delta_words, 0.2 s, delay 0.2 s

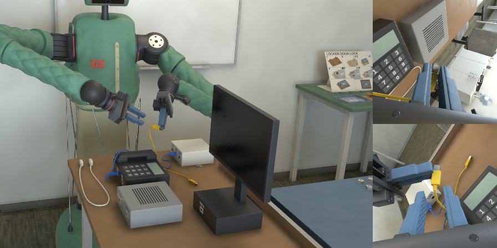R -139 564 1724, 82 51 27, -9 57 -82, 25. L -62 590 1748, -7 57 -82, -19 -81 -55, 11. Base. Camera 828, 2 32 95, 100 -5 0

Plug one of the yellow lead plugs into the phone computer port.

R right 22 down 11 away 11 tipaway 2 cw 8 tipleft 6 L away 1 tipaway 0 close 11 B500500500
